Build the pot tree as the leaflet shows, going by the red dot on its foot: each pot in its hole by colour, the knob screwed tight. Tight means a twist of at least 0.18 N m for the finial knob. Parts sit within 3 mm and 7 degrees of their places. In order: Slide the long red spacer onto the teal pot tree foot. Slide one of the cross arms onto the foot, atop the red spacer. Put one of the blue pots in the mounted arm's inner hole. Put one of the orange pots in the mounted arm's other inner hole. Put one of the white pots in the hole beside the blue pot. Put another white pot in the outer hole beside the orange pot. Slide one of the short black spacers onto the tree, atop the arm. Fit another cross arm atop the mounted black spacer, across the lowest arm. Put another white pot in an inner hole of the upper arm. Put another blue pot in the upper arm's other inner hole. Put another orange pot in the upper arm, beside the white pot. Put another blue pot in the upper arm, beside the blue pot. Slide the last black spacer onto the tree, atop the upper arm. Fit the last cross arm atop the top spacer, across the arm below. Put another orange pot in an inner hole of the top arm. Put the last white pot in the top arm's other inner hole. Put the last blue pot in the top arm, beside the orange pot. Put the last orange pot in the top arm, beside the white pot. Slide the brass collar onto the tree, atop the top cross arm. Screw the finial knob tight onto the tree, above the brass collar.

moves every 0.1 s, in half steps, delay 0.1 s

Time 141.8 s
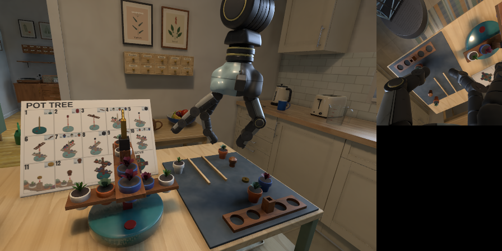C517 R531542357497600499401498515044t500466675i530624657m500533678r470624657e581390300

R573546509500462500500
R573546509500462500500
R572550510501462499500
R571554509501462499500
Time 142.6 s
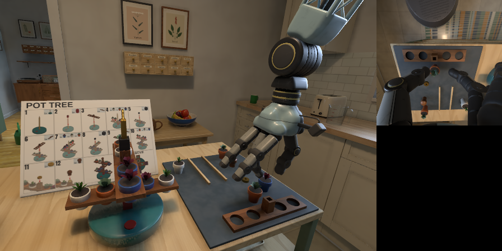C517 R561565359498600498407497463044t500466675i530624657m500533678r470624657e588395317

R514562503
R506548503
R500530503
R497518503
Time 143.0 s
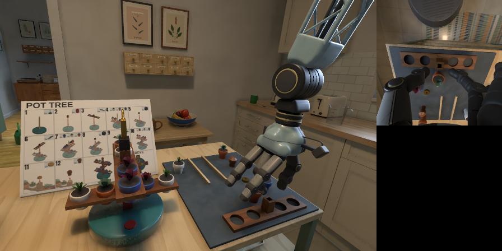C517 R563575359498600498408497461044t500466675i530624657m500533678r470624657e586401326

R497510503
hold
hold
hold
R496526501501500499500t500503501m500496500
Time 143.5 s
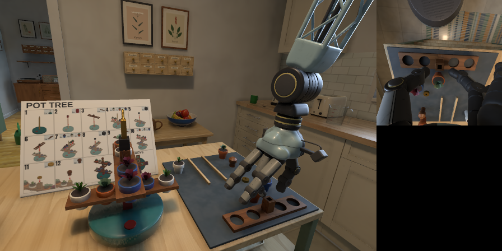C517 R563576360498600498408497461044t500466675i530624657m500533678r470624657e585401326

R494548503t500504501m500494500
R493550501
R497536503t500505500m500494500
R500522500t500506500m500494500
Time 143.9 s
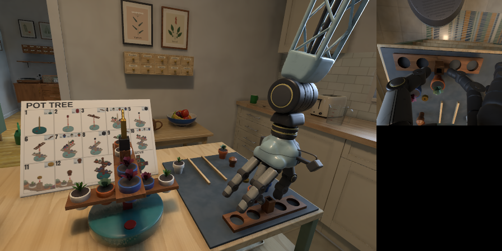C517 R562584360498600498408498461035t500469676i530624657m500528678r470624657e581407332

R499516501t500506500m500494500
R497510503t500506500m500494500
Rt500506500m500494500
Rt500506500m500494500
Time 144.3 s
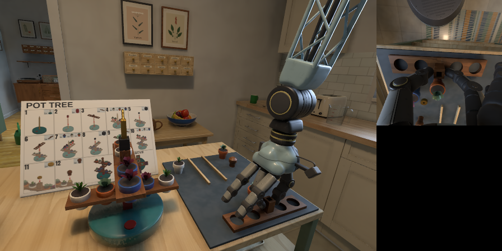C517 R562586360498600499408498461022t500476676i530624657m500521679r470624657e580408334

Rt500504499m500494498
R499502501t500509496i500494505m500486494r500495505
R499498501t500514494i500493506m500477490r500493506
R499486501t500515493i500492506m500476489r500493506
